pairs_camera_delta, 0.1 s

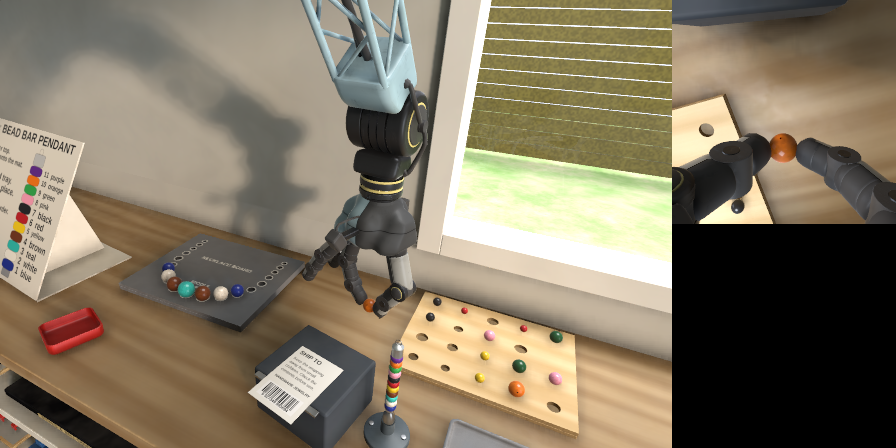R 54 115 645, -4 89 45, -71 -34 62, 17, tips 0 -22 176, 30 111 168, 0 18 178, -30 111 167. Camera 480, 3 -90 -44

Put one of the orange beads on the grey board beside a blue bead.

position x=-51 y=-13 z=+24 rotation rx=-0.1 ry=-0.1 rz=+0.1 grip=-15 thumb thumb_x=+0 thumb_y=+4 thumb_z=-1 index index_x=+0 index_y=+0 index_z=+0 middle middle_x=+0 middle_y=-6 middle_z=-2 ring ring_x=+0 ring_y=+0 ring_z=+0
